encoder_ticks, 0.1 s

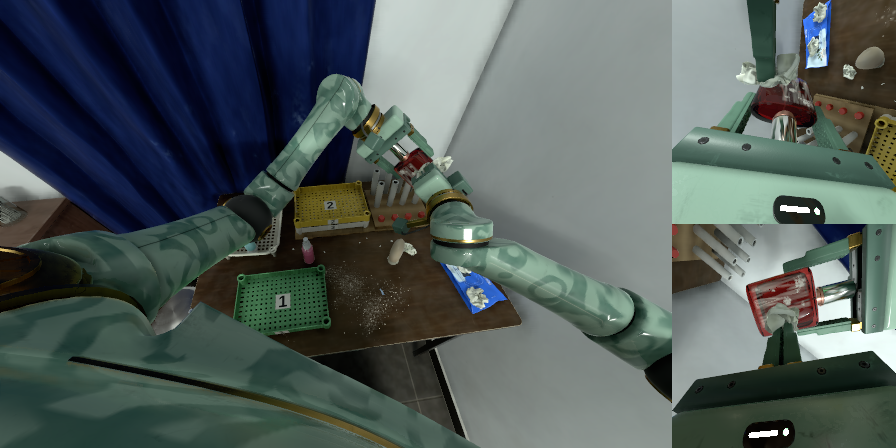R joints 64 24 -79 115 13 -85 -40, 558 -6 324, 94 27 -20, -9 78 61, 2. L joints 54 12 -22 83 99 -103 81, 584 41 315, 21 -77 -61, -15 59 -80, 76. Torso joints 358. Base. Head 24 53. Camera 127 29 637, 56 24 -79, 40 -92 0
2775,2326,1152,3352,2191,1080,1590,2,2661,2180,1795,2997,3177,879,2975,76,358,0,0,2048,2318,2647

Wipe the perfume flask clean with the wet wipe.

2772,2335,1142,3346,2176,1094,1598,2,2665,2182,1795,2989,3194,873,2978,66,359,0,0,2048,2318,2647
